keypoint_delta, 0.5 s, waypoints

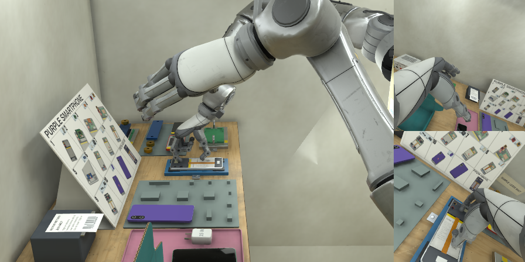R -42 619 1349, 5 100 -6, -100 5 4, 35, tips 13 15 127, 17 85 130, 7 47 80, -11 44 71. L -37 212 720, -33 62 71, 89 -5 46, 104, tips 9 10 133, 25 -112 135, 7 -113 135, -11 -113 131. Base. Camera 653, -1 36 93, 100 4 0

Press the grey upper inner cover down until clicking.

R498486500511499500502502500t500500500i500504499m500500500r500500500 L500500501 B500500500
